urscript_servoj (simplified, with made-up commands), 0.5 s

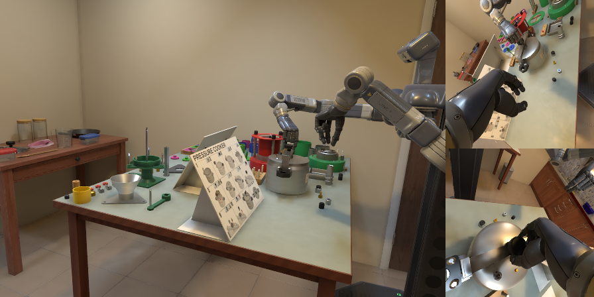R joints 1 91 -79 35 119 -102 -95, 531 14 215, 0 0 -100, -70 72 0, 28, tips 15 16 125, 15 75 126, 6 43 74, -10 40 66, -21 39 59. L joints 90 85 -54 101 116 -97 -33, 359 352 312, 0 0 -100, -62 79 0, 21, tips 15 -29 124, 24 -65 125, 6 -65 126, -10 -40 66, -22 -39 60. Torso joints 560. Base. Camera 369 1457 493, 32 -92 -21, -94 -33 4
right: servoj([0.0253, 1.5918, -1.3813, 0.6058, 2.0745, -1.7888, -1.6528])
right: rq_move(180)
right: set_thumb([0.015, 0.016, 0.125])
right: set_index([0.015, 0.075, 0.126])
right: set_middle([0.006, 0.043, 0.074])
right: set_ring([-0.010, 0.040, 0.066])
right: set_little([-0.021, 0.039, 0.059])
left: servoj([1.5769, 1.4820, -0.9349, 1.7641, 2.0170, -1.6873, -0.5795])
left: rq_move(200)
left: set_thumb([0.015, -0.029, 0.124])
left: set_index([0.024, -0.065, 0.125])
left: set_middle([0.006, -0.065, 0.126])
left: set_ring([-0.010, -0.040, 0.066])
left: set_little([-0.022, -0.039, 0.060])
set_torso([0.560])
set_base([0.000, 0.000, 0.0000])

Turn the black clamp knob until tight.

right: servoj([0.3891, 1.6280, -1.4785, 1.2509, 1.9470, -1.1329, -0.6110])
right: rq_move(227)
right: set_thumb([0.017, 0.042, 0.118])
right: set_index([0.017, 0.050, 0.119])
right: set_middle([0.007, 0.043, 0.068])
right: set_ring([-0.010, 0.040, 0.061])
right: set_little([-0.021, 0.040, 0.055])
left: servoj([1.5736, 1.4903, -0.9291, 1.7562, 2.0233, -1.6915, -0.5774])
left: rq_move(199)
left: set_ring([-0.010, -0.040, 0.065])
left: set_little([-0.021, -0.039, 0.059])
set_torso([0.556])
